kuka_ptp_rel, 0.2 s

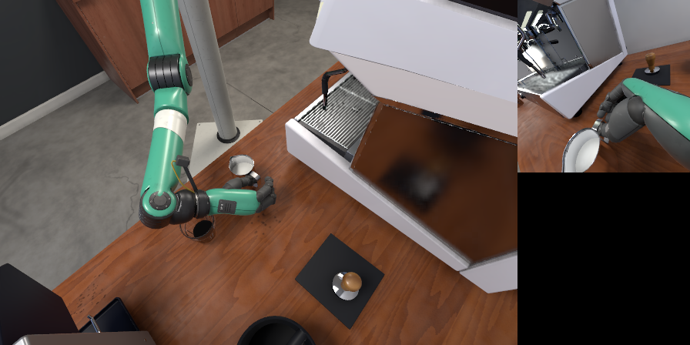R joints -4 41 48 62 -103 -31, 631 254 55, -72 39 -58, 47 88 1, 12, tips 21 42 154, 33 74 154, 9 75 154. Camera 960 291 630, -53 -6 -85, 0 100 -7

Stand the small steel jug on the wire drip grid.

GRIP(2.7)
SET_thumb({thumb_x 0.0, thumb_y 4.4, thumb_z -0.1})
SET_index({index_x 0.0, index_y -3.2, index_z 0.0})
SET_middle({middle_x 0.0, middle_y -3.2, middle_z 0.0})
